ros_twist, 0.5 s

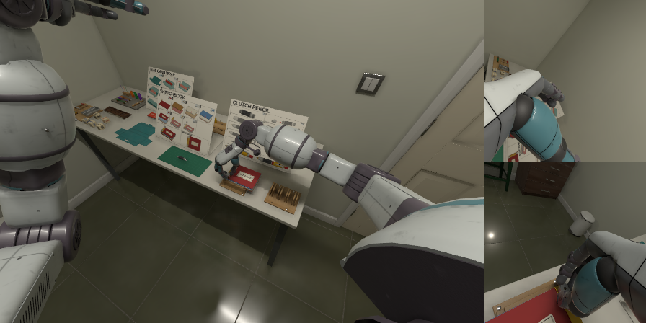R 654 -183 80, -1 -2 -100, 20 98 -2, 9, tips 21 43 152, 34 72 154, 9 73 153. L 717 18 692, 47 -83 -30, -86 -51 4, 119, tips 21 14 152, 30 -130 154, 6 -130 154. Base. Head -22 46. Camera 103 -30 749, 64 -26 -72, -38 -93 0

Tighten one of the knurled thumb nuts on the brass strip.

right_twist: {linear: {x: -0.001, y: 0.003, z: 0.000}, angular: {x: 0.00, y: 0.00, z: -1.51}}
right_gripper: {position: 0.000}
right_thumb: {thumb_x: 0.000, thumb_y: -0.011, thumb_z: 0.003}
right_index: {index_x: 0.002, index_y: 0.006, index_z: 0.003}
right_middle: {middle_x: 0.001, middle_y: 0.007, middle_z: 0.004}
left_twist: {linear: {x: 0.000, y: 0.000, z: 0.000}, angular: {x: 0.00, y: 0.00, z: 0.00}}
left_gripper: {position: 0.119}
left_thumb: {thumb_x: 0.000, thumb_y: 0.000, thumb_z: 0.000}
left_index: {index_x: 0.000, index_y: 0.000, index_z: 0.000}
left_middle: {middle_x: 0.000, middle_y: 0.000, middle_z: 0.000}
cmd_vel: {linear: {x: 0.000, y: 0.000}, angular: {z: 0.000}}
head: {pan: 0.00, tilt: 0.00}
